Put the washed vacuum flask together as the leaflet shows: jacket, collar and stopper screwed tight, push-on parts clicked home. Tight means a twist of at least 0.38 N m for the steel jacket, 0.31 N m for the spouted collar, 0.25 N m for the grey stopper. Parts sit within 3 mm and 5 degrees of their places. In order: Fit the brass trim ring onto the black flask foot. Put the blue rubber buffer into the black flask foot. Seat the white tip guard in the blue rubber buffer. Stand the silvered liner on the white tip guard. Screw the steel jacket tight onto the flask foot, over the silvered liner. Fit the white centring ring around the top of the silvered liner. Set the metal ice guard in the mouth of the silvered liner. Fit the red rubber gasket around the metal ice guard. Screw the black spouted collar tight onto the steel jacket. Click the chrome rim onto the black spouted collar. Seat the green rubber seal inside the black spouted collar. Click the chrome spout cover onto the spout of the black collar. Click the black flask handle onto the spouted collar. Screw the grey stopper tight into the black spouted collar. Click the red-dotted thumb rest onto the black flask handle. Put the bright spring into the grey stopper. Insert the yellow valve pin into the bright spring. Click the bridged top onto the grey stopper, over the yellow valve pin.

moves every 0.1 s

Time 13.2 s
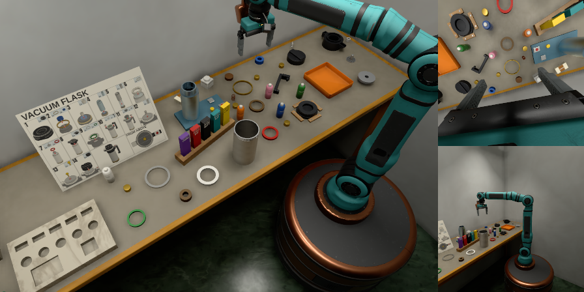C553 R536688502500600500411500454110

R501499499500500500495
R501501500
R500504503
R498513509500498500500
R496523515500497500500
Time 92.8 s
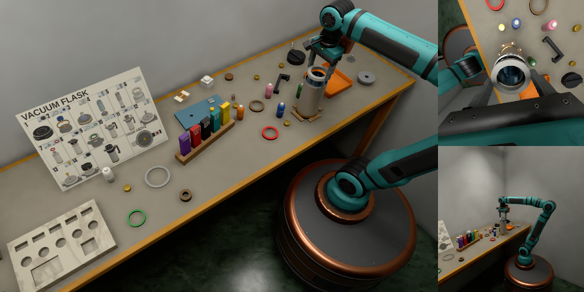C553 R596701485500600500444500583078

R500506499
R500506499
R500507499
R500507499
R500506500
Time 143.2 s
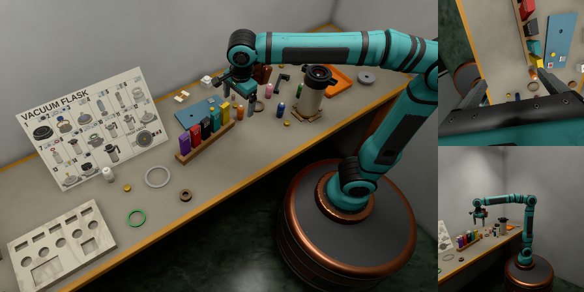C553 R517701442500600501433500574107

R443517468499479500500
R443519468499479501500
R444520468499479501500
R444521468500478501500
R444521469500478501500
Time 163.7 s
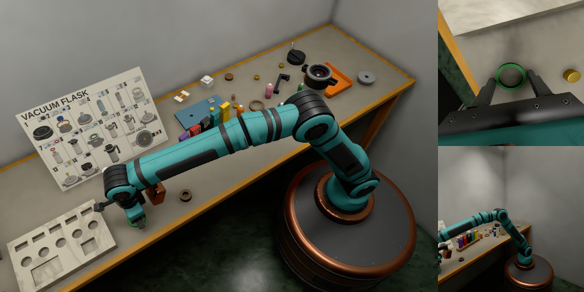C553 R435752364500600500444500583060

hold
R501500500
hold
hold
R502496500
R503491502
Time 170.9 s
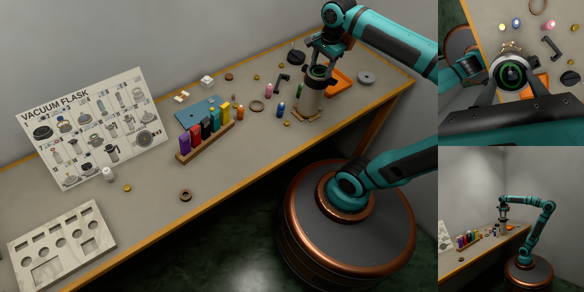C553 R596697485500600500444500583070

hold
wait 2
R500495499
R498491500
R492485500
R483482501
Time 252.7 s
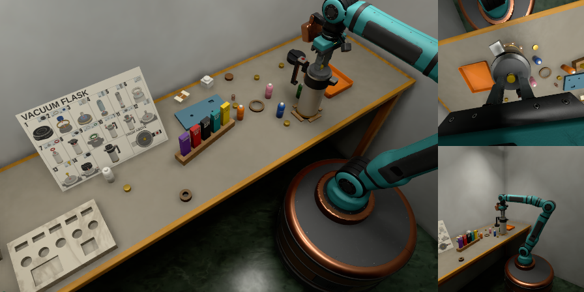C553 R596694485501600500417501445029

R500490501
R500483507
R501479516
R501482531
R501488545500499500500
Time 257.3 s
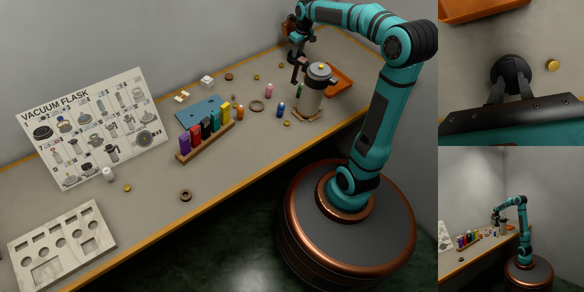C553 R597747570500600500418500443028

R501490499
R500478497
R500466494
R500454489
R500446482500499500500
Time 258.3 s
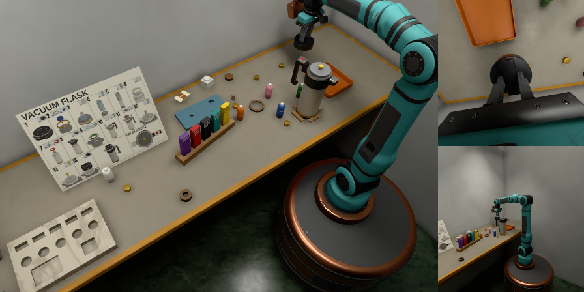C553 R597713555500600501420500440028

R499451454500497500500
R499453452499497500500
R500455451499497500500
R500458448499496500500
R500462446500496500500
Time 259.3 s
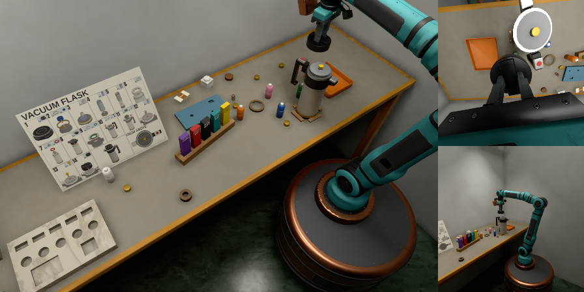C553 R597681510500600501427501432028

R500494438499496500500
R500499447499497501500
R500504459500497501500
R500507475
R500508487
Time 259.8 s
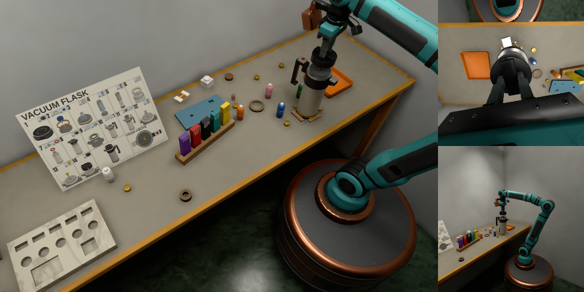C553 R597681485500600501431501427028

R500506496499500500500
hold
hold
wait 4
R500500499
R499502500499500499500
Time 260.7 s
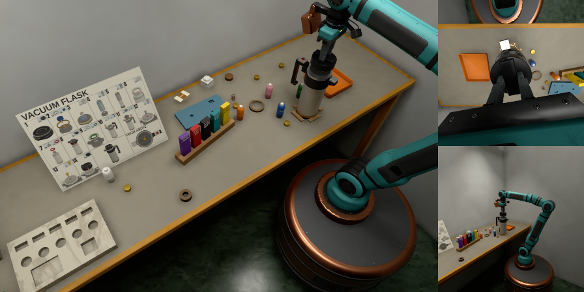C553 R596683485500600500431500427028

R499503500
R500505500
R501506499
R501506499
R500506499
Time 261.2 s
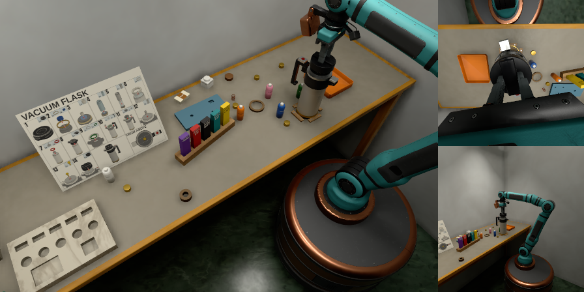C553 R596685485501600499431500427028

R500506499
R500506499
R500506499
R500506500
R500506500
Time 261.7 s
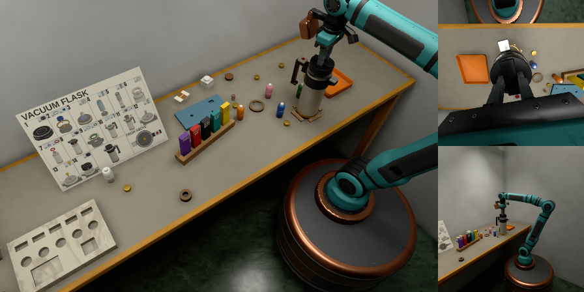C553 R596688485501600499431500427028

R501506499
R501505499
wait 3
R500501499
R500503499
R500505499
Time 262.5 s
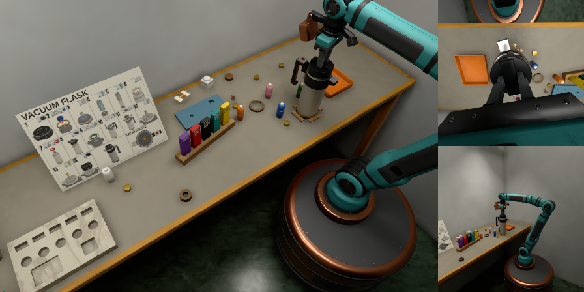C553 R596690485501600499431500427028

R500506499
R500508499
R500509500
R500509499499500499500
hold
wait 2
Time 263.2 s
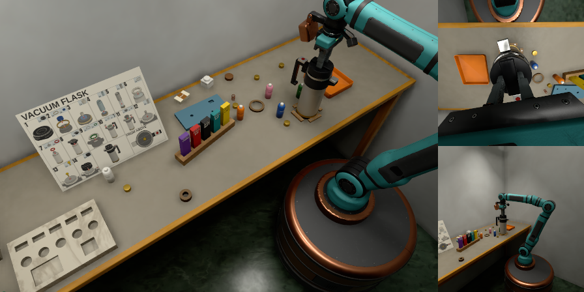C553 R596690485501600500431500427028

R500503499
R500498499
R500497499
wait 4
R501498499
R501499499499500499516
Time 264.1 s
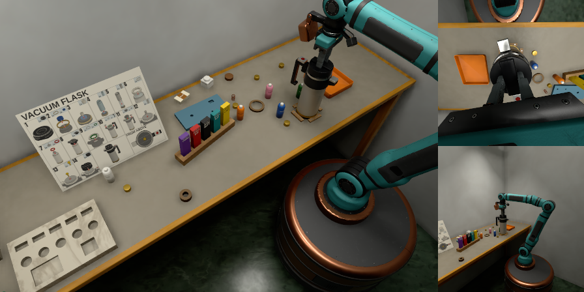C553 R596690485501600499431500427028

hold
hold
R500500499500500500500
hold
hold
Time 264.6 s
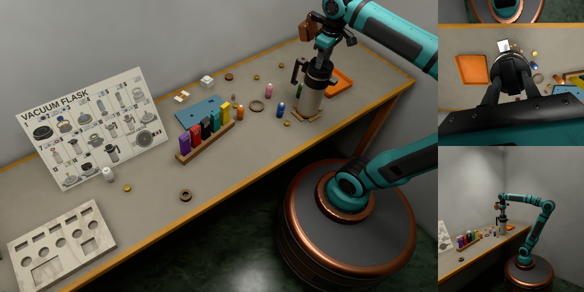C553 R596690485501600499431500427044

hold
R501496500
R501492500500500500536
R500484499
R500475499
R500465499
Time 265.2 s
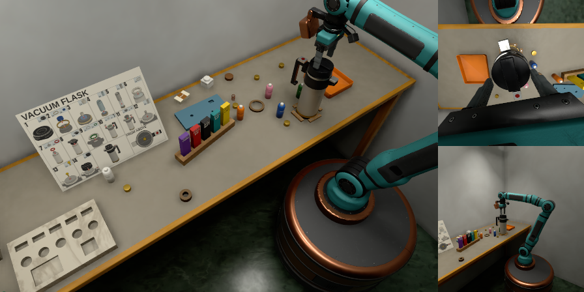C553 R596686485501600499431500427080

R500459499
R500459499
R500465499
R501475500
R501485500
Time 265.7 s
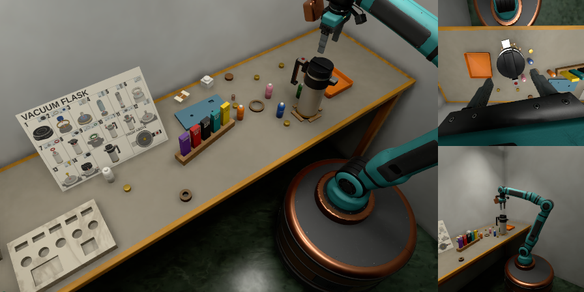C553 R596670485501600499431500427080

R501492499
hold
R500499499
hold
hold
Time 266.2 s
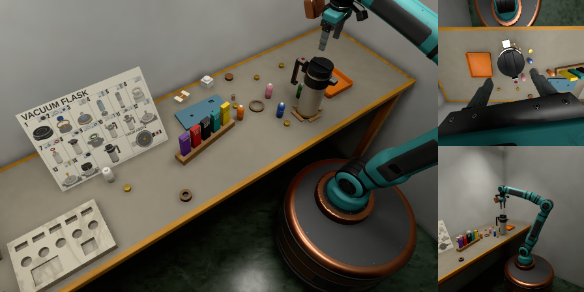C553 R596668485501600499431500427080

hold
hold
hold
hold
hold
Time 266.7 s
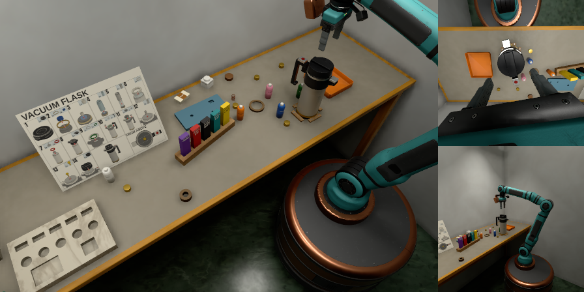C553 R596668485501600499431500427080

done
